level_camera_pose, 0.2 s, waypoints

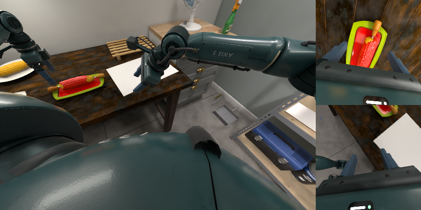R -83 280 321, -61 77 18, -4 -27 96, 64. L -521 327 428, -3 100 -2, -52 0 85, 110. Camera 442, 0 80 60, 100 0 0
R479570330439577518496473596064 L370582357497600498448500585110

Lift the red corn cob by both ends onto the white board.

R474572329434572520505479598064 L368588357497600498453500588110
